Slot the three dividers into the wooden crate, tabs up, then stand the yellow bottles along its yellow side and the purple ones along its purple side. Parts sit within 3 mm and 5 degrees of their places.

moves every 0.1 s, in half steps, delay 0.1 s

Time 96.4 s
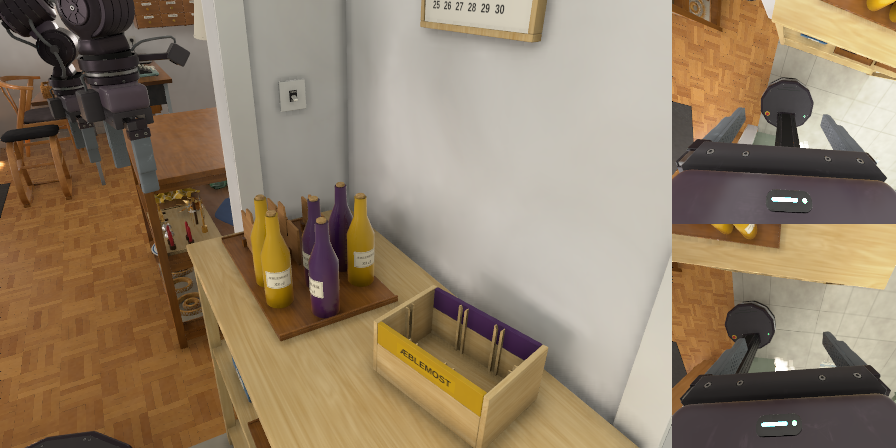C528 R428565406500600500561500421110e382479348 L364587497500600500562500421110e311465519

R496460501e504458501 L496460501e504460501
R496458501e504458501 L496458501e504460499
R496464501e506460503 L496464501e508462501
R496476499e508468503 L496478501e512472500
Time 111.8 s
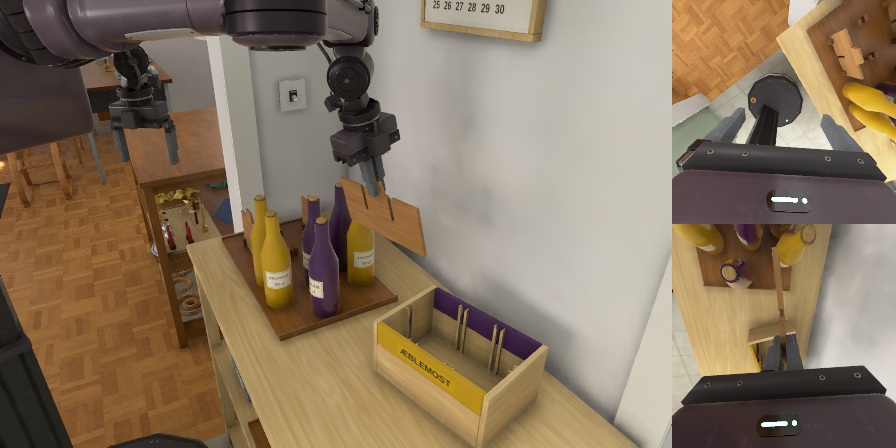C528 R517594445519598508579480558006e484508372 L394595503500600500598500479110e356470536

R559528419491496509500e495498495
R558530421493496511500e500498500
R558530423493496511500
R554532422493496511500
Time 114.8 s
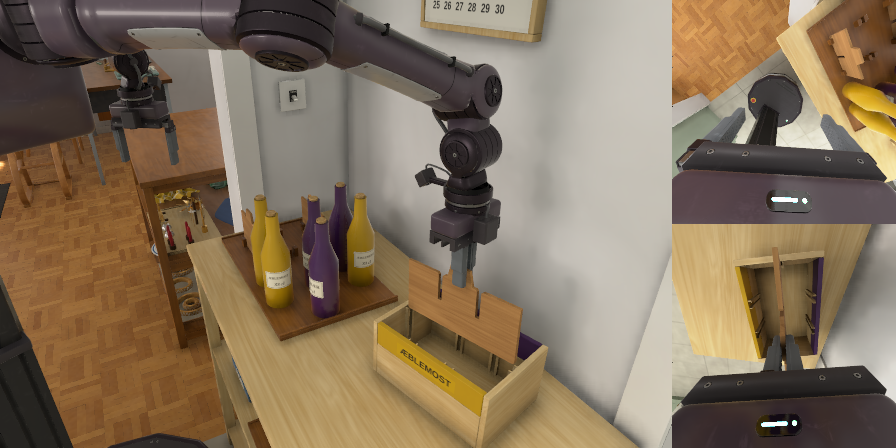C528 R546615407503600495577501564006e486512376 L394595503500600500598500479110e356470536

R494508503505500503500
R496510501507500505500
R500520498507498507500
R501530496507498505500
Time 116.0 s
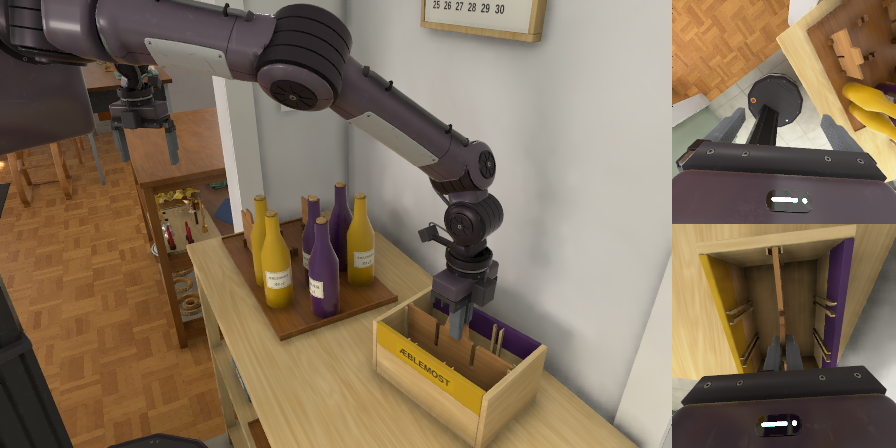C528 R547641406498600499576502565006e489525388 L394595503500600500598500479110e356470536

hold
hold
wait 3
R496500501500500500525
hold
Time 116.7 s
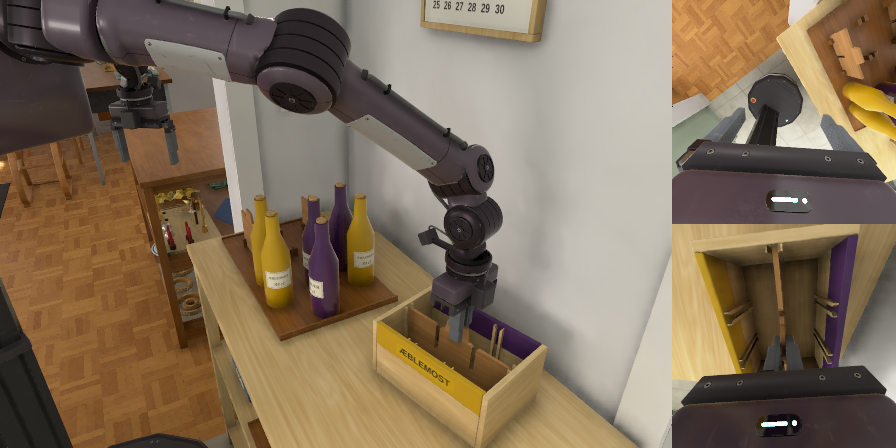C528 R547642406499600499576502564006e489526389 L394595503500600500598500479110e356470536

hold
hold
hold
hold
hold
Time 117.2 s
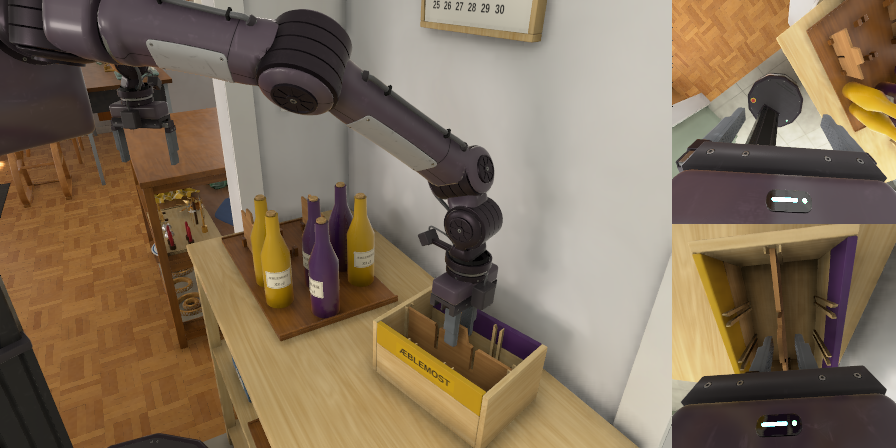C528 R547642407498600499576502565031e489526390 L394595503500600500598500479110e356470536

R496494499
R496486499
R496472499
R494454503
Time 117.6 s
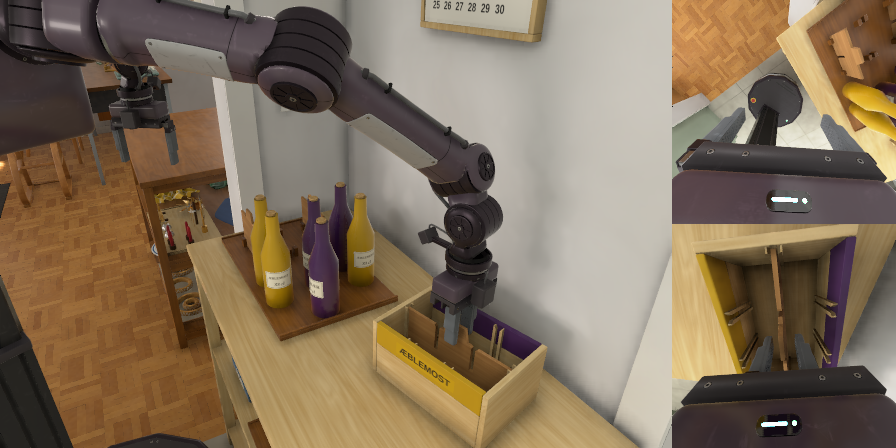C528 R547641406498600499576502564031e489526389 L394595503500600500598500479110e356470536

R489438508
R475436524502502498500
R455446543501502494500
R442456559501502490500
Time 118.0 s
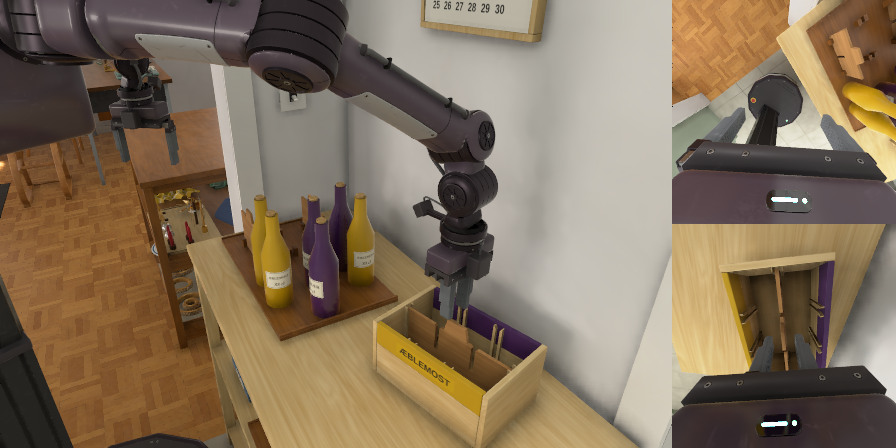C528 R544629410500600500577500564031e488519381 L394595503500600500598500479110e356470536

R437458569502504488500
R434460574504504485500
R434460574506504483500
R434460576508504483500e496490488
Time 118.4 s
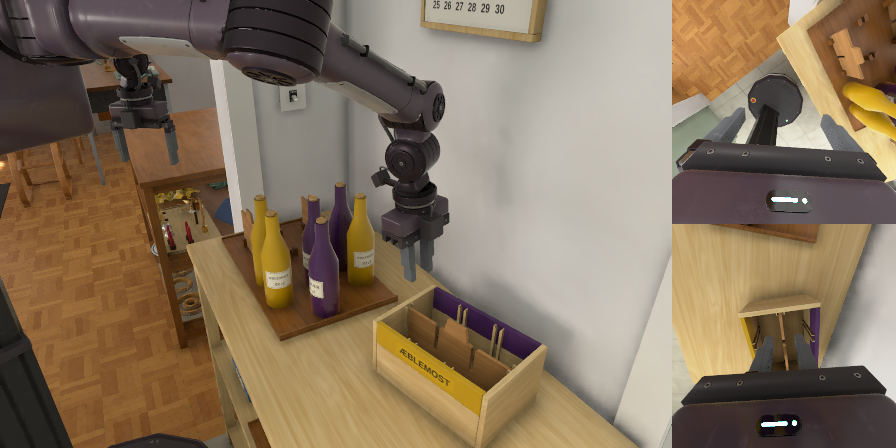C528 R530620425511599502578490562031e484515372 L394595503500600500598500479110e356470536

R432460576510504482500e502490498
R432460576512504484500e503494504
R432460574514504486500e505496509
R432462576515504490500
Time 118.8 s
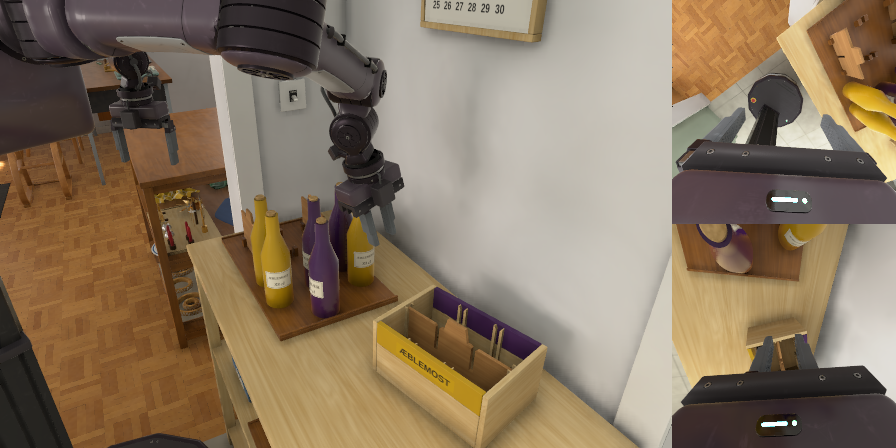C528 R516611442524597509578475558031e483513370 L394595503500600500598500479110e356470536

R430468578513502494500
R426478579512502498500
R424488579512504502500
R423496581511504507500e521494576
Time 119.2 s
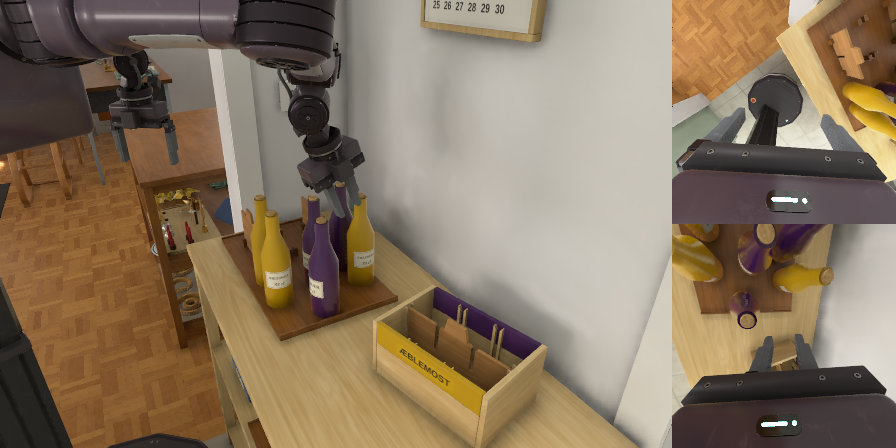C528 R501605459528594518578467553031e486513376 L394595503500600500598500479110e356470536

R423498581509502507500
R422498580509502507500
R420498578509504509500
R422498580507504509500
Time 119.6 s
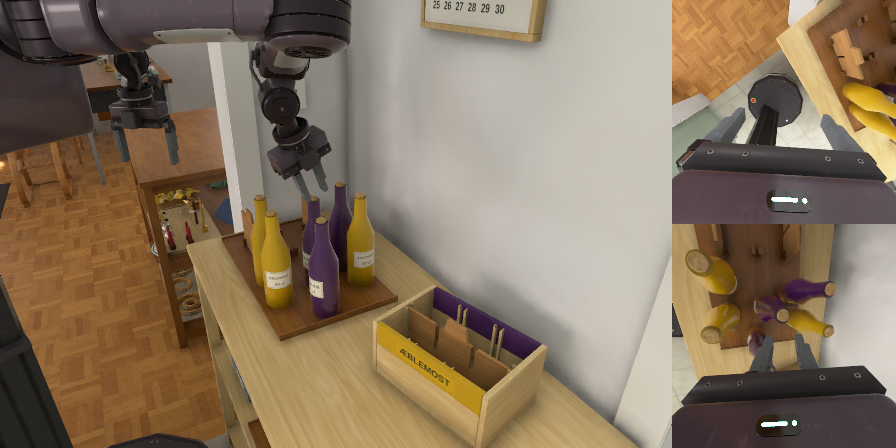C528 R484605477524594524581467548031e491512393 L394595503500600500598500479110e356470536

R422498580507502509500e501504593
R422500580507502509500e495506592
R422502578505502509500e485510593
R422512576500502512500
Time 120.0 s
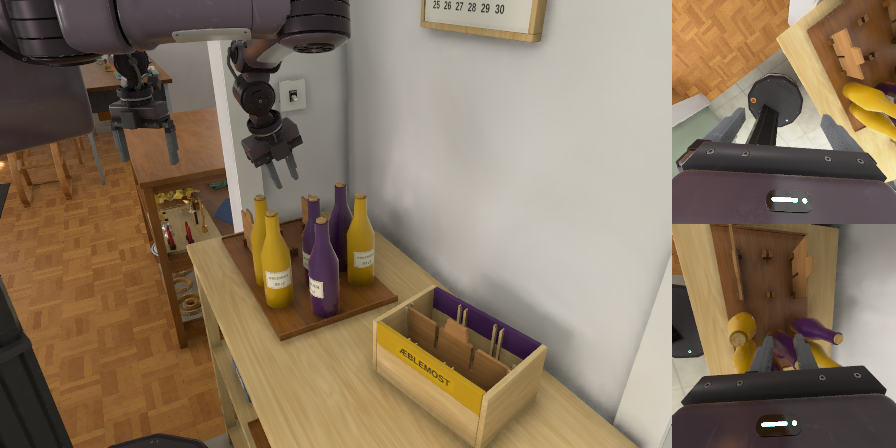C528 R468606495518594528584471545031e491514413 L394595503500600500598500479110e356470536

R425526571494504513500
R429540567488504514500
R428546565484502512500
R435548557479502511500e436526604
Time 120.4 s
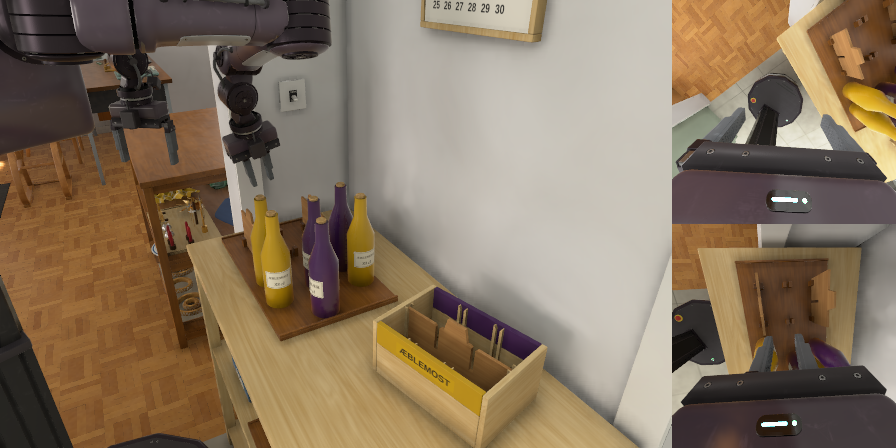C528 R452613511509597522588482544031e484519434 L394595503500600500598500479110e356470536

R444550548477502509500
R456546534479502507500
R474544514480500505500
R490536503486500504500
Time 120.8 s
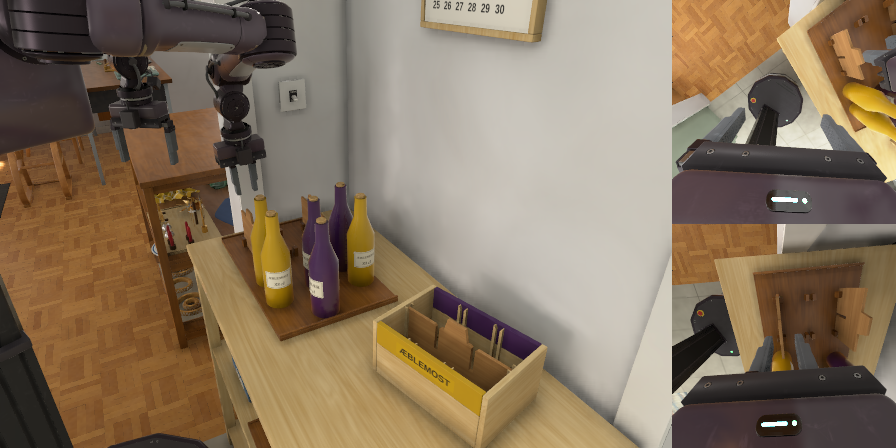C528 R441624521503600505589496545031e470526455 L393595503500600500598500479110e356470536

R499526496492500503500
R501516496496500501500
hold
hold
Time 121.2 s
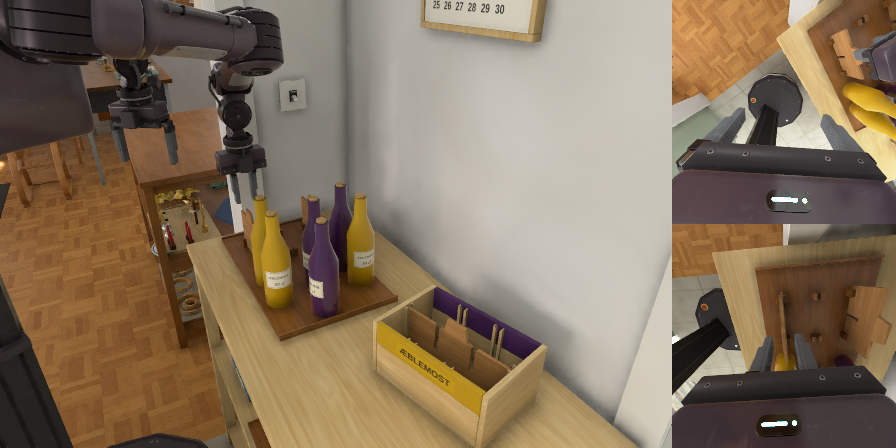C528 R440629521501600498589500545031e464529459 L394595503500600500598500479110e356470536

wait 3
R499498496
R499502496
R500516498
R500534498
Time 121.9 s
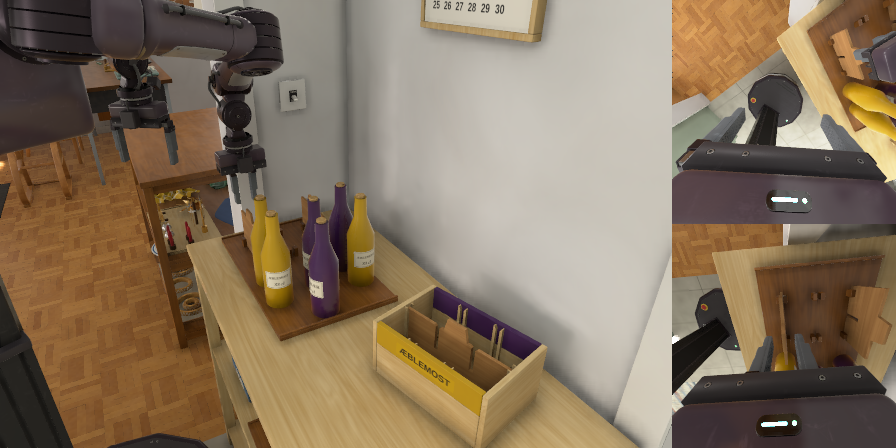C528 R440629521501600498589500545031e464529459 L394595503500600500598500479110e356470536

R499552496
R501562496
R501554496
R499536496
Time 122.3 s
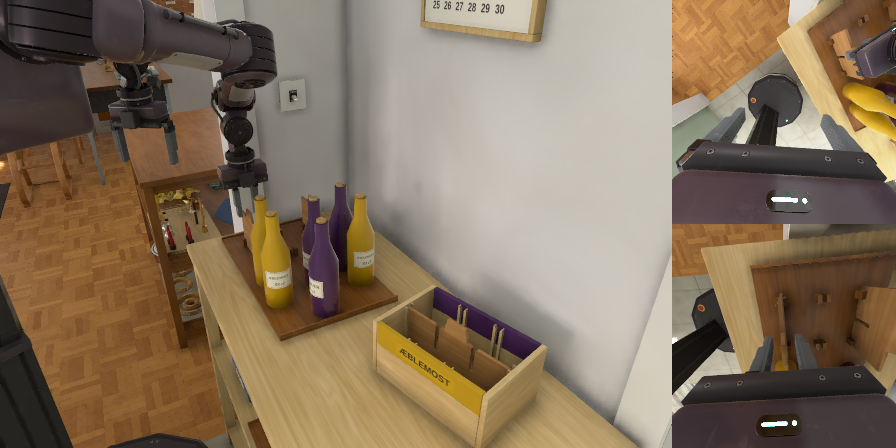C528 R440640521501600498589500545031e460535460 L393595503500600500598500479110e356470536

R499516496
R500504498
hold
R499498496500500500469
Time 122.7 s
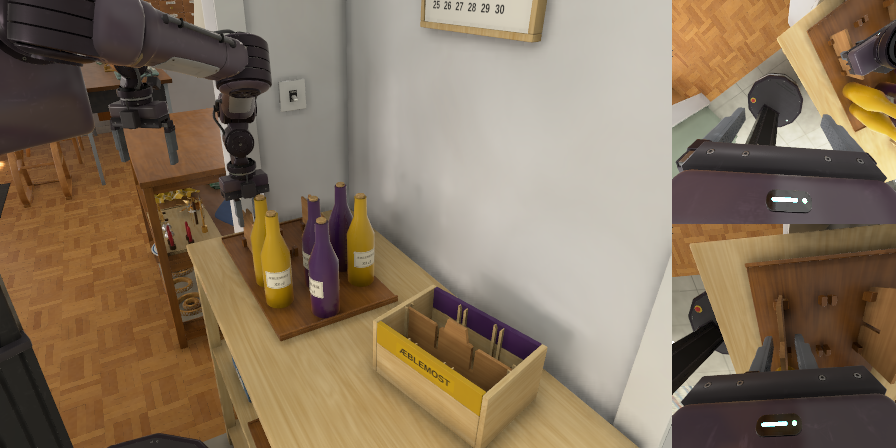C528 R441645521501600498589500545031e458538461 L393595503500600500598500479110e356470536

hold
hold
hold
hold
R500498498
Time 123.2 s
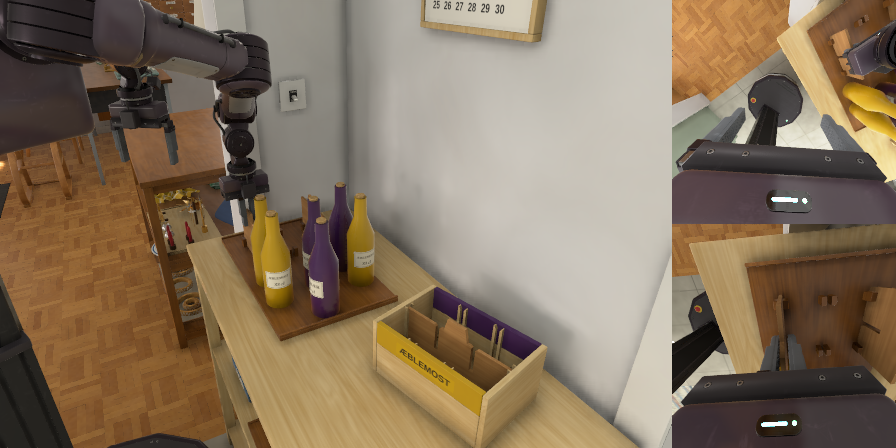C528 R440645521501600498589500545006e458538460 L394595503500600500598500479110e356470536

hold
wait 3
R504498497
R505498495
hold
